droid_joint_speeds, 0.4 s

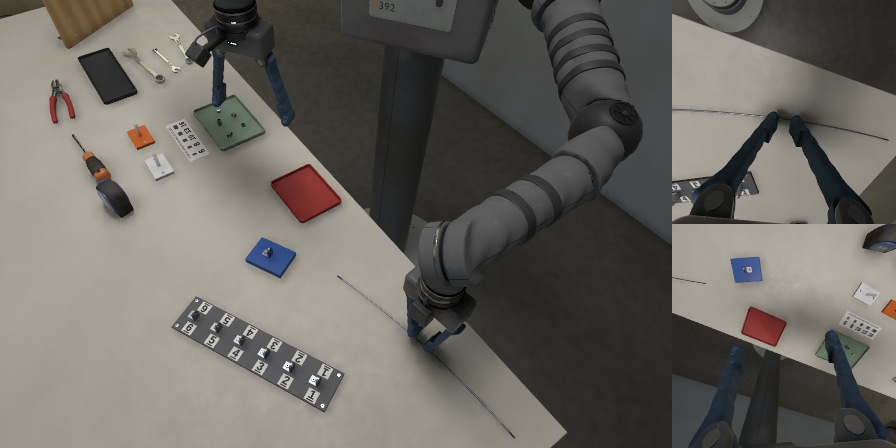R joints 111 45 -96 114 -110 113 -149, 456 -184 236, 0 0 -100, 0 -100 0, 124. L joints 77 27 -79 63 -137 108 -26, 663 220 31, 0 0 -100, 43 90 0, 18. Camera 1027 207 777, -56 -23 -79, -37 93 0

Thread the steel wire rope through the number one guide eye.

[0.00, 0.00, 0.00, 0.00, 0.00, 0.00, 0.00, 0.00, -0.04, -0.02, 0.00, -0.03, 0.00, -0.05, 0.01, 0.85]
